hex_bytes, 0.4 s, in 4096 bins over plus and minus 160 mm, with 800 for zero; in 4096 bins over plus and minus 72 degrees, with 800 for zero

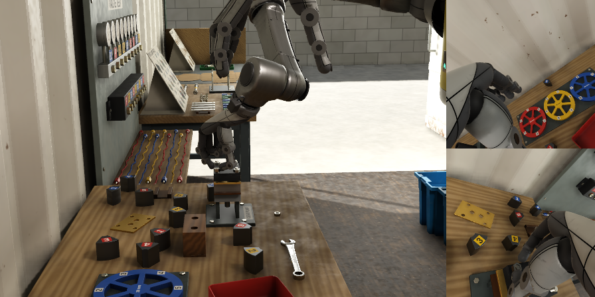R -19 373 1266, 0 100 0, -78 0 63, 5, tips 17 35 122, 19 66 124, 7 47 80, -11 43 71. L 60 83 729, 0 100 0, 100 0 2, 104, tips 9 10 133, 25 -112 135, 6 -113 135, -11 -113 131. Base. Camera 1349, 0 25 97, 100 2 0

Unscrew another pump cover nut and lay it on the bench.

8038008087F780675BFFF80A8418018007D0804800800800800800800800800800800800800000800800800800800800800800800800800800800800800
